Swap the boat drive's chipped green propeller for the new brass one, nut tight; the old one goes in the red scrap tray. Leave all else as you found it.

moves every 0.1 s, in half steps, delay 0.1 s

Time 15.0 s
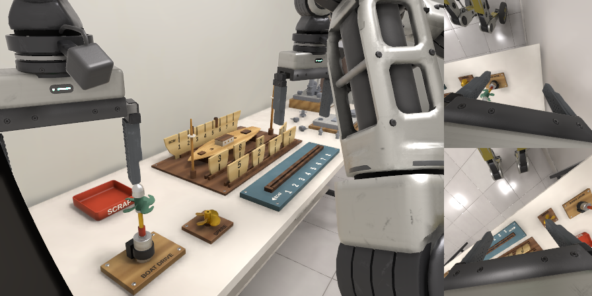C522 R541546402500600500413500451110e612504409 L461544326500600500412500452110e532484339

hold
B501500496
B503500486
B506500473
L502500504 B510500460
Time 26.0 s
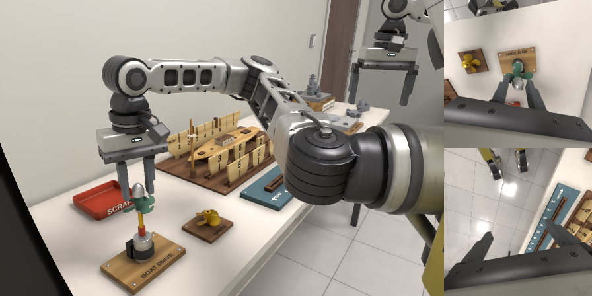C522 R595546436500600500400500509110e657504402 L462576379500600500414500449035e519529423

L500500500500592500500
L500500500500608500500e511458488
L500498500500616500500
L500498500500616500500
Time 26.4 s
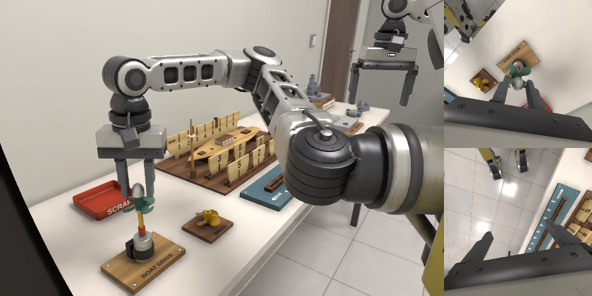C522 R595546436500600500400500509110e657504402 L462576379500600500401500510035e520523422

L500500500500616500500
L500500500500616500500
L500500500500616500500
L502500501500616500500
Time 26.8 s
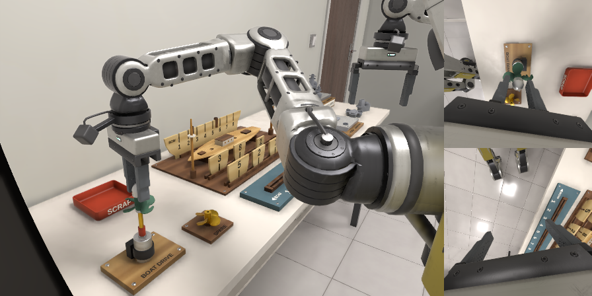C522 R595546436500600500400500509110e657504402 L462576379500600500445500583035e522514418

L502500501502616501500
L500500500502616501500e508448467
L498500499499616502500
L500498500499618502500
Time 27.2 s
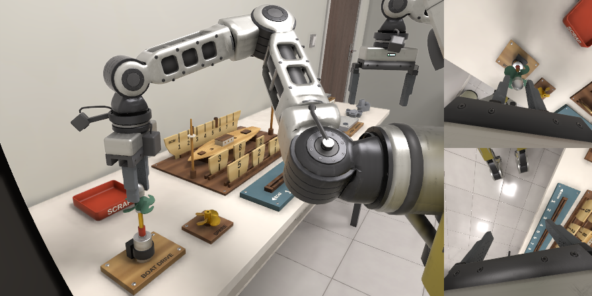C522 R595546436500600500400500509110e657504402 L462576379500600500529499596035e524503412

L502498501500616500500
L500500500500616500500
L498500499500616500500
L500500500500616500500
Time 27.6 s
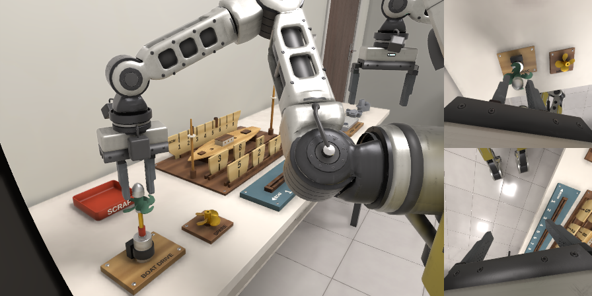C522 R595546436500600500400500509110e657504402 L462576379500600500592500538035e524493403

L500500500500616500500
L500500500500614500500
L500500500500606500500
L500500500500594500500
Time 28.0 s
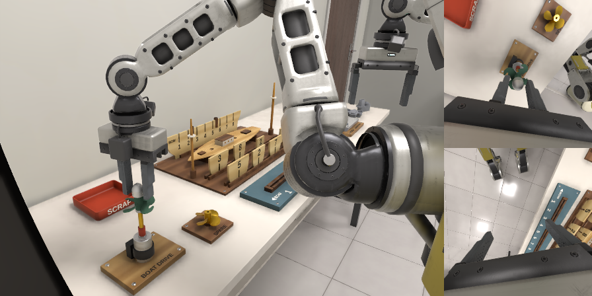C522 R595546436500600500400500509110e657504402 L462576379500600500589500453035e523484391

L500500500500568500500
L500500500500540500475
L500500500500518500500
L500500500500506500500
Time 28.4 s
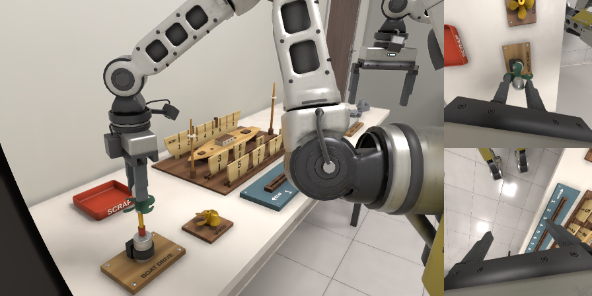C522 R595546436500600500400500509110e657504402 L462576379500600500552500415021e521480382

hold
L500500500500494500500
L500500500500462500500
L500500500500426500500
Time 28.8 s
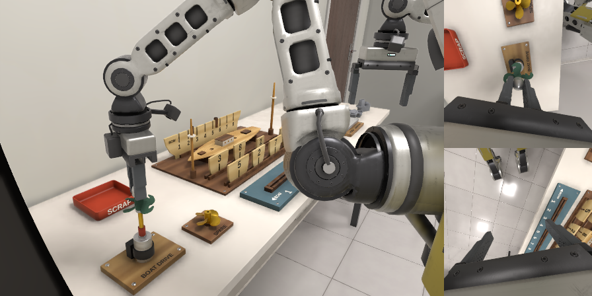C522 R595546436500600500400500509110e657504402 L462576379500600500551500414021e521480382

L500500500500400500500
L500500500500388500500
L500500500500384500500
L500500500500384500500
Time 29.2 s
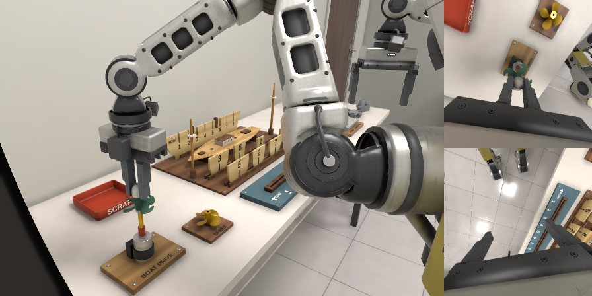C522 R595546436500600500400500509110e657504402 L462576379500600500594500467021e524486393

L500500500500384500500
L500500500500384500500
L500500500500384500500
L500500500500382500500
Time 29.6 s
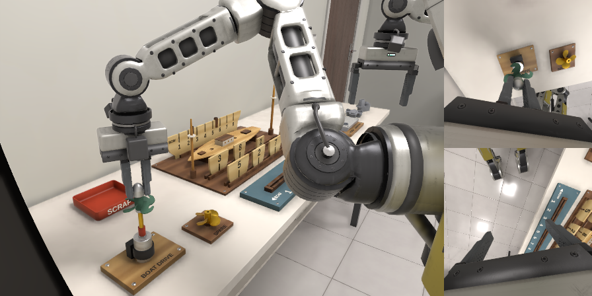C522 R595546436500600500400500509110e657504402 L462576379500600500586500552021e525495405

L500500500500382500500
L500500500500384500500
L500500500500384500500
L500500500500382500500
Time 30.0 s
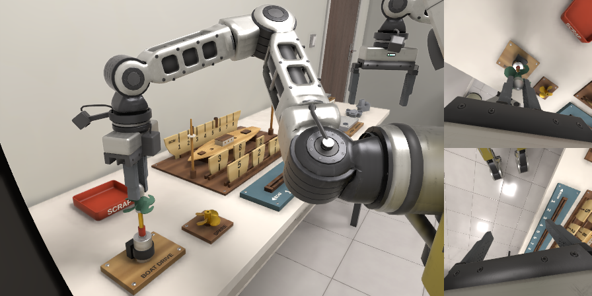C522 R595546436500600500400500509110e657504402 L462576379500600500514500599021e524506414

L500500500500382500500e492538519
L500500500500384500500
L500500500500384500500
L500500500500382500500
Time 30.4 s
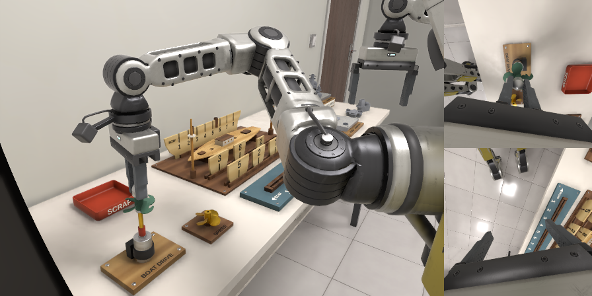C522 R595546436500600500400500509110e657504402 L462576379500600500432500573021e522516419

L500500500500382500500
L500500500500382500500
L500500500500384500500
L500500500500386500500
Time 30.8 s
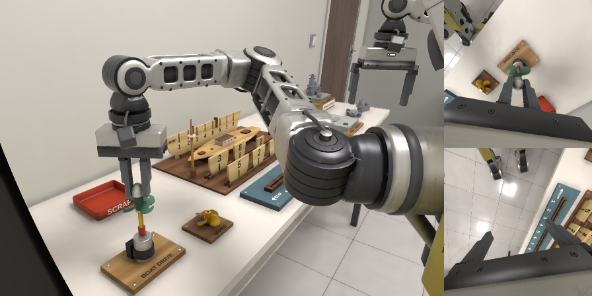C522 R595546436500600500400500509110e657504402 L462576379500600500400500493021e520525422

L500500500500394500500
L500500500500410500500e495518504
L500500500500446500500
hold
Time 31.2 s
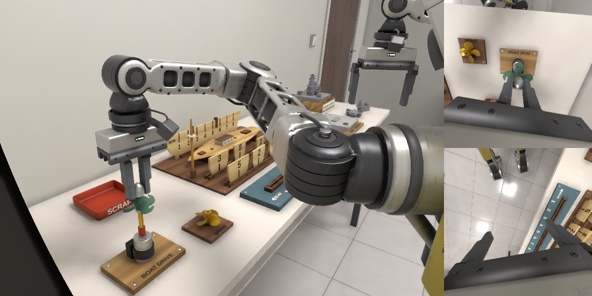C522 R595546436500600500400500509110e657504402 L462576379500600500434500425021e518532424

hold
hold
L500500500500500500514
hold
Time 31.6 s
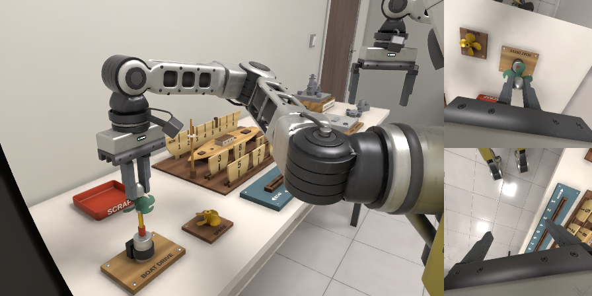C522 R595546436500600500400500509110e657504402 L462576379500600500440500420021e518532424

hold
hold
L500500500500518500500
L500500500500550500500
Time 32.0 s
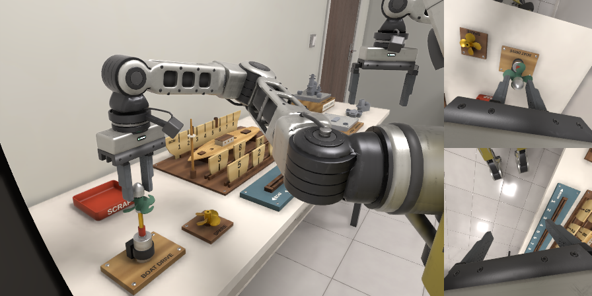C522 R595546436500600500400500509110e657504402 L462576379500600500439500421035e518532424

L500500500500580500500
L500500500500600500500
L500500500500612500500
L500500500500616500500
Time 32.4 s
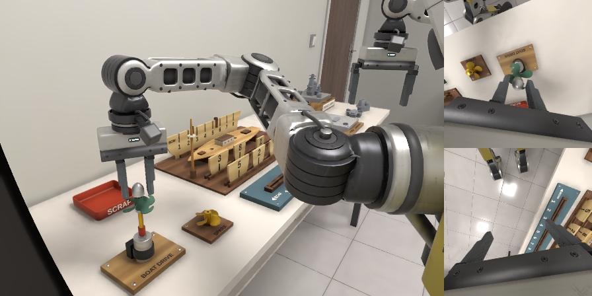C522 R595546436500600500400500509110e657504402 L462576379500600500404500473035e519528423

L500498500500616500500
L500498500500616500500
L502500501502616501500
L500500500502616501500e512454482
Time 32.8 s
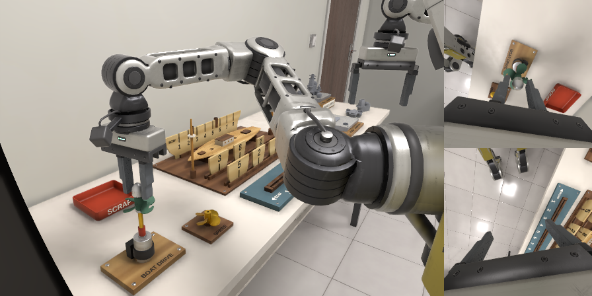C522 R595546436500600500400500509110e657504402 L462576379500600500418500557035e521520421

L500500500500616500500
L500500500499618502500
L500500500499618502500
L500500500500616500500
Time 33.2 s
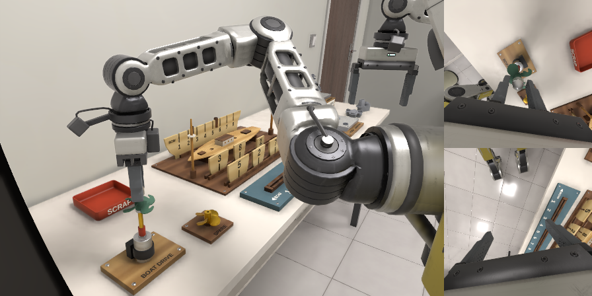C522 R595546436500600500400500509110e657504402 L462576379500600500492500600035e523510416

L500500500500616500500e504450464
L500500500500616500500
L500500500500616500500
L500500500500616500500
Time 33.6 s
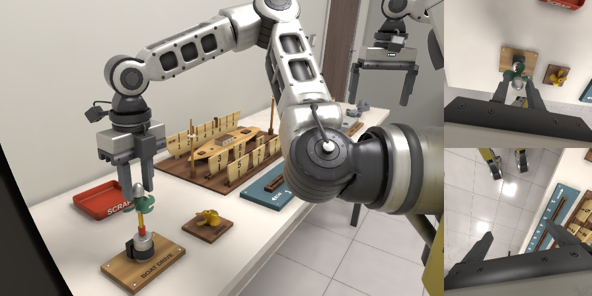C522 R595546436500600500400500509110e657504402 L462576379500600500572500570035e524500409

L500500500500616500500
L500500500500616500500
L500500500500610500500
L500498500500600500500
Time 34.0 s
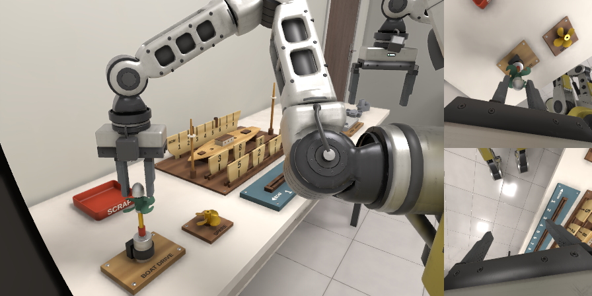C522 R595546436500600500400500509110e657504402 L462576379500600500599500489035e524490399

L500500500500580500500
L500500500500554500500
L500500500500530500475
hold
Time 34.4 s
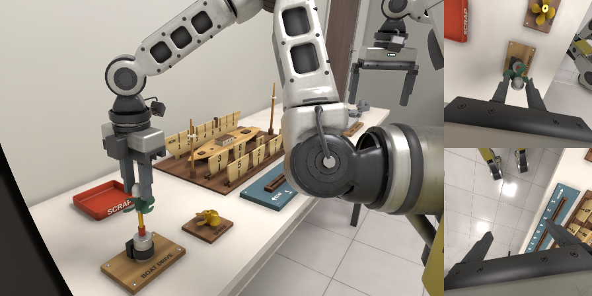C522 R595546436500600500400500509110e657504402 L462576379500600500580500441035e523484390

L500500500500502500500
L500500500
L500500500500480500500
L500500500500444500500
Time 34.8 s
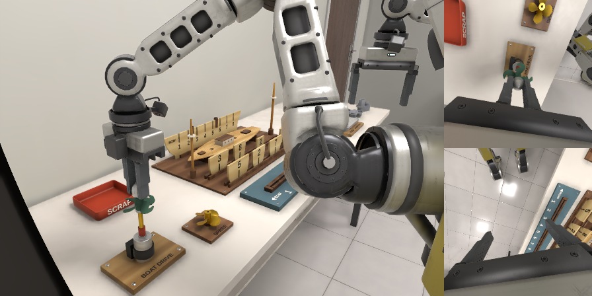C522 R595546436500600500400500509110e657504402 L462576379500600500580500440021e523483389

L500500500500412500500
L500500500500394500500
L500500500500386500500
L500500500500382500500
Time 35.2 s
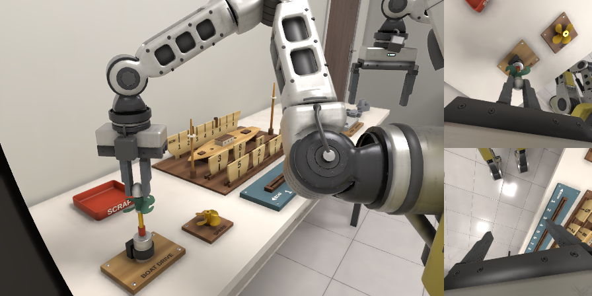C522 R595546436500600500400500509110e657504402 L462576379500600500600500504021e524489398

L500500500500382500500
L500500500500384500500
L500500500500384500500
L500500500500384500500
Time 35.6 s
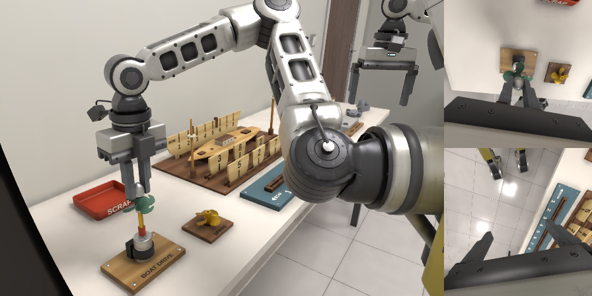C522 R595546436500600500400500509110e657504402 L462576379500600500560500580021e524500409

L500500500500384500500
L500500500500382500500e495540526
L500500500500382500500
L500500500500382500500
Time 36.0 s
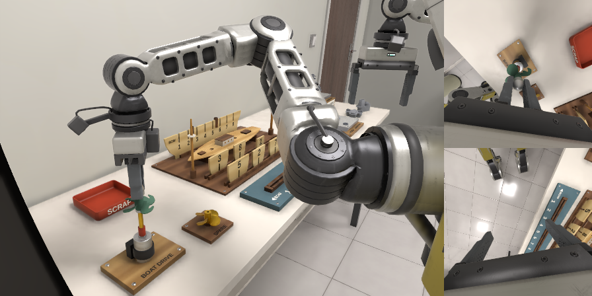C522 R595546436500600500400500509110e657504402 L462576379500600500476500597021e523510416

L500500500500384500500
L500500500500384500500
L500500500500382500500
L500500500500382500500
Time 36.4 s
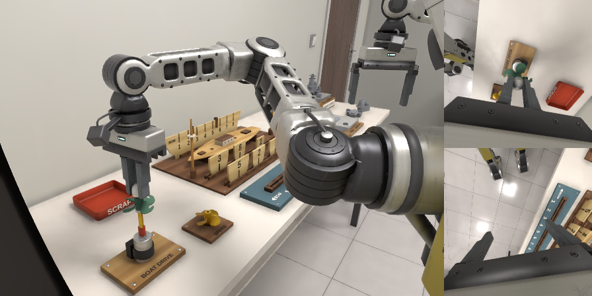C522 R595546436500600500400500509110e657504402 L462576379500600500410500543021e521520421

L500500500500382500500
L500500500500384500500
L500500500500384500500e491530506
L500500500500382500500
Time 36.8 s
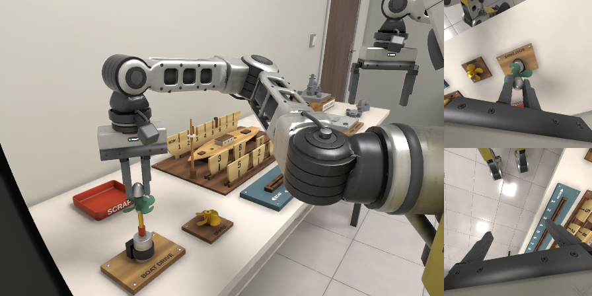C522 R595546436500600500400500509110e657504402 L462576379500600500410500457021e519529423

L500500500500388500500e497506501
L500500500500400500500e501494498
L500500500500428500500
L500500500500466500500
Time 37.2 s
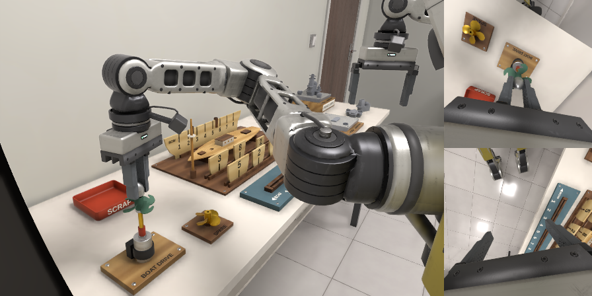C522 R595546436500600500400500509110e657504402 L462576379500600500466500406021e518531424

hold
hold
L500500500500500500514
hold
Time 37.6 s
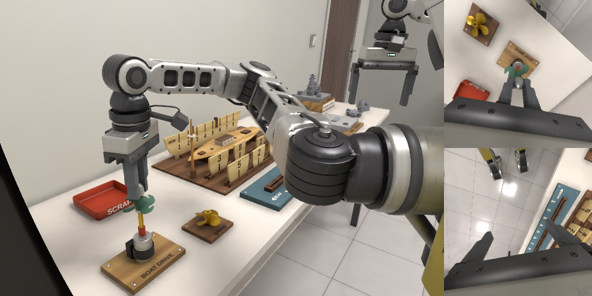C522 R595546436500600500400500509110e657504402 L462576379500600500474500403021e518532424

hold
hold
L500500500500506500500
L500500500500534500500
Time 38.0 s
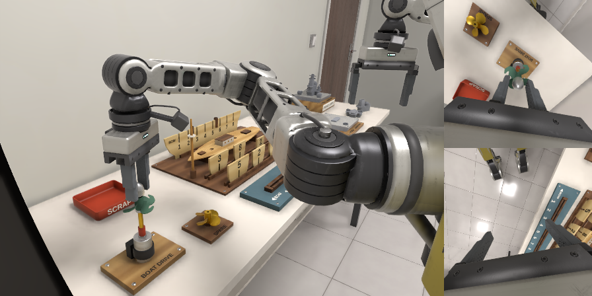C522 R595546436500600500400500509110e657504402 L462576379500600500474500403035e518532424

L500500500500566500500
L500500500500592500500
L500500500500608500500
L502500501500614500500
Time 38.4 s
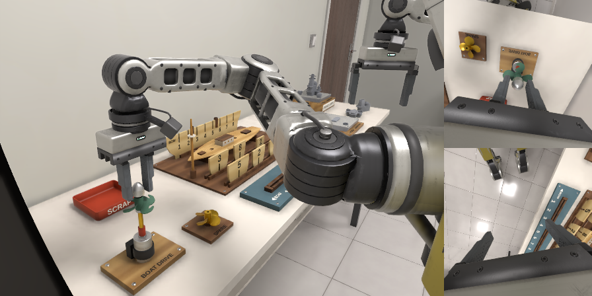C522 R595546436500600500400500509110e657504402 L462576379500600500427500431035e519528423

L500500500500616500500e512458489
L500500500500616500500
L500500500500616500500
L500500500500616500500
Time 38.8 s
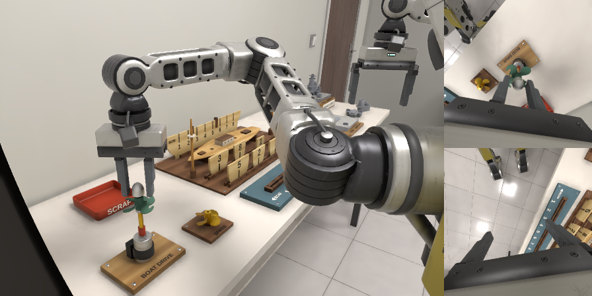C522 R595546436500600500400500509110e657504402 L462576379500600500401500512035e521520421

L500500500500616500500
L500500500499616502500e511452476
L500500500499616502500
L500498500500616500500
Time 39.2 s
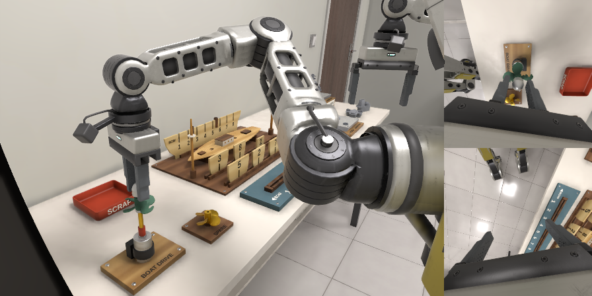C522 R595546436500600500400500509110e657504402 L462576379500600500446500584035e523510416

L500500500500616500500
L500500500500616500500
L502500501500616500500
L500500500500616500500
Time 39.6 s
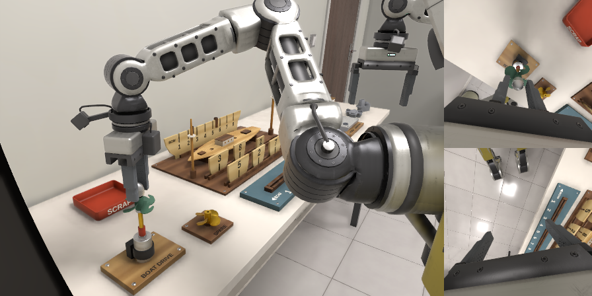C522 R595546436500600500400500509110e657504402 L462576379500600500530500595035e524500410

L501500498500616500500e500450450
L500500500500616500500
L500498500500614500500
L500500500500606500500
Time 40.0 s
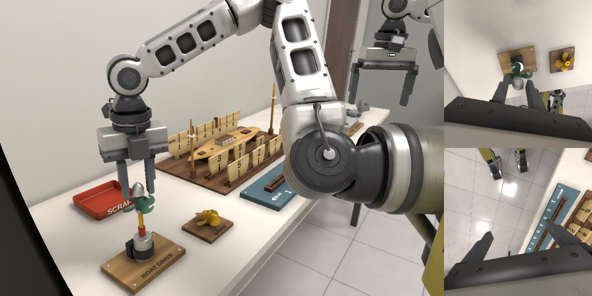C522 R595546436500600500400500509110e657504402 L462576379500600500593500538035e524490399

L500500500500594500500
L500500500500568500500
L500500500500542500475
L500500500500520500500
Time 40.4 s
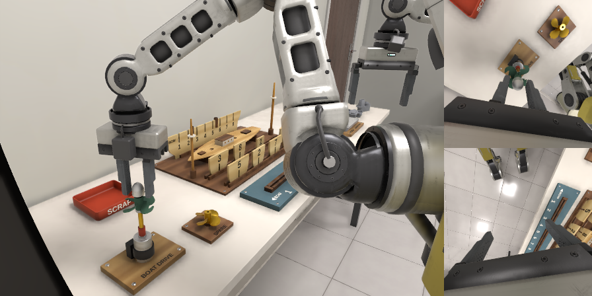C522 R595546436500600500400500509110e657504402 L462576379500600500597500477035e523483389

hold
hold
L500500500500492500500
L500500500500462500500
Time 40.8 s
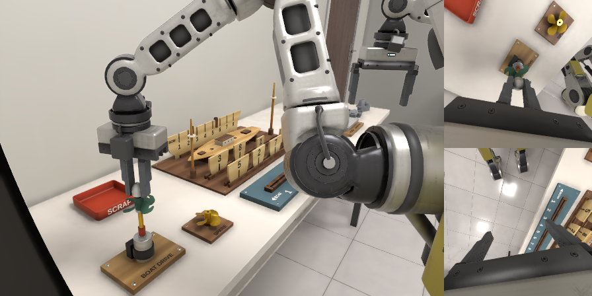C522 R595546436500600500400500509110e657504402 L462576379500600500596500472021e523483388

L500500500500426500500
L500500500500402500500
L500500500500390500500
L500500500500384500500
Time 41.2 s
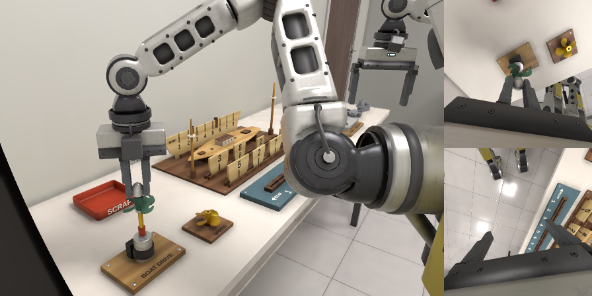C522 R595546436500600500400500509110e657504402 L462576379500600500595500530021e524487396

L500500500500382500500
L500500500500382500500
L500500500500384500500
L500500500500384500500e497542534
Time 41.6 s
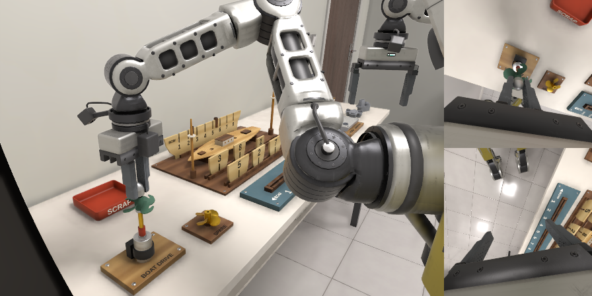C522 R595546436500600500400500509110e657504402 L462576379500600500536500593021e524498407

L500500500500384500500
L500500500500382500500
L500500500500382500500
L500500500500384500500
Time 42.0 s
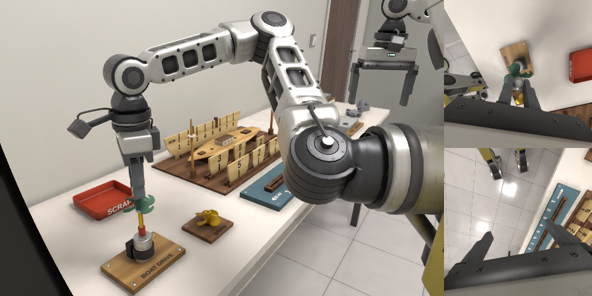C522 R595546436500600500400500509110e657504402 L462576379500600500451500587021e523508415

L500500500500384500500
L500500500500382500500
L500500500500382500500e493536514
L500500500500384500500
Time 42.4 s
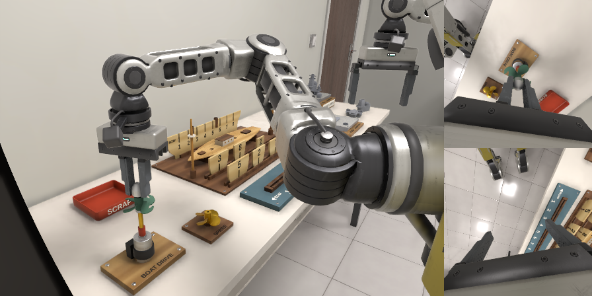C522 R595546436500600500400500509110e657504402 L462576379500600500401500517021e521518420

L500500500500384500500
L500500500500382500500
L500500500500382500500
L500500500500382500500
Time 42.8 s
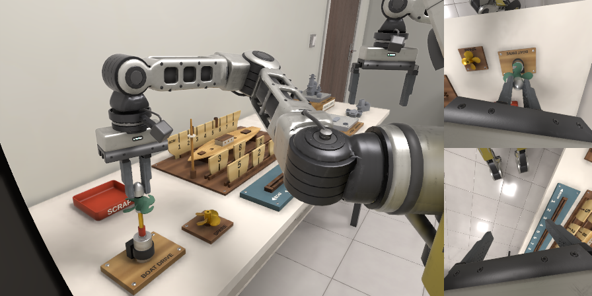C522 R595546436500600500400500509110e657504402 L462576379500600500424500435021e519526423

L500500500500384500500
L500500500500394500500e500500500
L500500500500412500500e504486498
L500500500500448500500
